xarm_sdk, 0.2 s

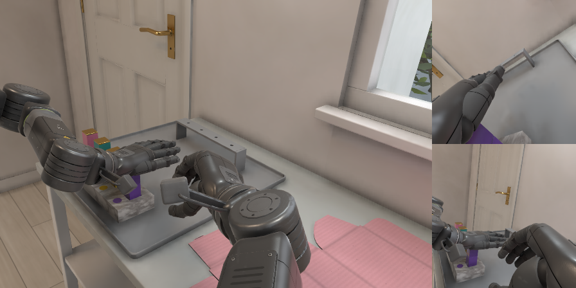R 428 -185 159, -8 71 -70, 66 57 50, 36, tips 15 21 124, 21 72 125, 4 72 125, -12 73 122, -28 75 109. L 506 12 41, 43 11 -89, -86 -24 -45, 29, tips 55 -104 75, 26 -142 100, 4 -154 102, -17 -145 97, -40 -123 85. Base. Camera 149 -551 472, 62 65 -44, 74 -68 5
right.set_servo_cartesian([428.0, -184.8, 158.9, 144.6, -30.9, 151.0])
right.set_gripper_position(323)
right.move_thumb(15.0, 20.9, 124.5)
right.move_index(21.0, 72.4, 125.4)
right.move_middle(4.1, 72.3, 125.4)
right.move_ring(-12.4, 73.0, 121.7)
right.move_little(-27.6, 74.8, 109.4)
left.set_servo_cartesian([505.8, 12.1, 40.7, -153.5, -0.6, -74.8])
left.set_gripper_position(254)
left.move_thumb(55.5, -103.9, 74.5)
left.move_index(26.1, -141.6, 99.5)
left.move_middle(4.1, -153.6, 101.8)
left.move_ring(-17.3, -144.7, 97.1)
left.move_little(-39.8, -122.7, 85.3)
base.move(0.0, 0.0, 0.0)

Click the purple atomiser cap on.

right.set_servo_cartesian([428.9, -184.9, 159.3, 144.6, -31.0, 150.9])
right.set_gripper_position(324)
right.move_thumb(15.1, 20.5, 124.5)
right.move_index(20.9, 71.9, 125.7)
right.move_ring(-12.5, 72.9, 121.8)
right.move_little(-27.5, 75.1, 109.4)
left.set_servo_cartesian([506.4, 13.8, 23.8, -151.9, -0.9, -74.8])
left.set_gripper_position(261)
left.move_thumb(55.7, -104.2, 74.8)
left.move_index(26.4, -144.2, 95.6)
left.move_middle(4.0, -153.4, 102.1)
left.move_ring(-17.2, -144.5, 97.7)
left.move_little(-39.9, -123.2, 84.9)
